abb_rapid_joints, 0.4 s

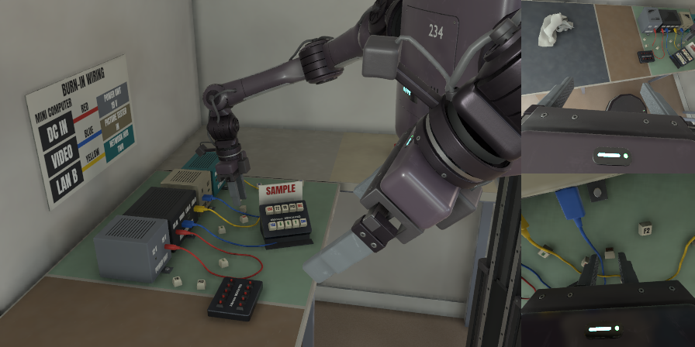R joints 26 63 -35 50 -79 -13 -87, 352 -576 44, -15 9 -99, -50 -87 0, 32. L joints 69 124 -52 134 -50 41 -88, 363 326 450, 44 -52 -73, -63 -76 15, 110. Torso joints 866. Base. Camera 506 729 687, -15 -90 -40, -98 18 -3
T_ROB_R: MoveAbsJ [25.9,63.4,-34.8,49.5,-79.5,-13.5,-87.2], vmax, fine, tool0;
T_ROB_R: g_MoveTo 32.0;
T_ROB_L: MoveAbsJ [68.7,123.7,-51.9,133.7,-50.1,40.7,-88.0], vmax, fine, tool0;
T_ROB_L: g_MoveTo 110.0;
Set_torso [866.5];
Set_base [0.0,0.0,0.0];

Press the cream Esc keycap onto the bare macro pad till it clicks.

T_ROB_R: MoveAbsJ [26.9,62.4,-35.7,47.3,-79.0,-14.0,-88.8], vmax, fine, tool0;
Set_base [0.1,0.1,0.0];
